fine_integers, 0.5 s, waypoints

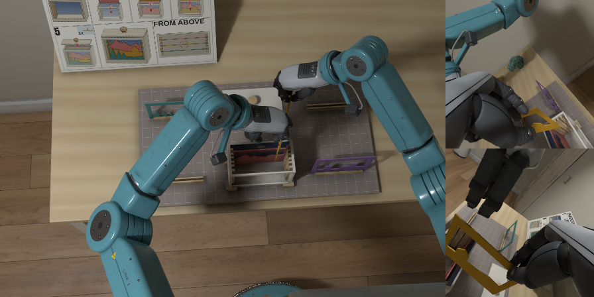R 556 -21 279, 0 4 -100, 28 96 4, 0, tips 15 40 125, 21 54 125, 4 53 125. L 461 45 307, 1 -5 -100, -8 100 -5, 20, tips 15 -29 124, 21 -64 125, 4 -64 125. Base. Camera 93 176 1429, 30 -3 -95, -10 -99 0
55607,-2055,27939,-4431,-31057,-657,0,1530,4010,12460,2074,5354,12537,393,5312,12539,46118,4529,30746,-1247,31336,-856,1990,1483,-2935,12429,2130,-6410,12504,398,-6440,12520,0,0,0

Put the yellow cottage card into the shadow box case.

53537,4056,27799,-482,-31379,-787,0,1617,4612,12288,2045,4963,12400,409,5073,12432,45919,4543,31789,573,31413,-879,1992,1498,-2927,12427,2128,-6417,12502,401,-6474,12517,-4,23,-1
